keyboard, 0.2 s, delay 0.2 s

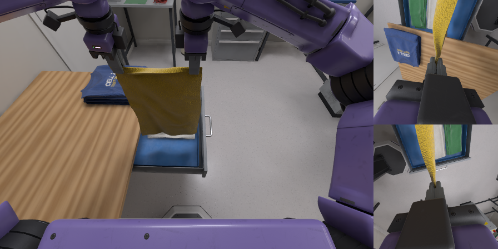R 21 269 375, 1 98 18, 3 -19 98, 4. L -198 269 381, -10 98 19, -4 19 -98, 6. Base. Head 0 56. Camera 1481, 0 83 56, 100 0 0

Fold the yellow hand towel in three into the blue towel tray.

R> a1 f17 x4 L> a1 f18 w1
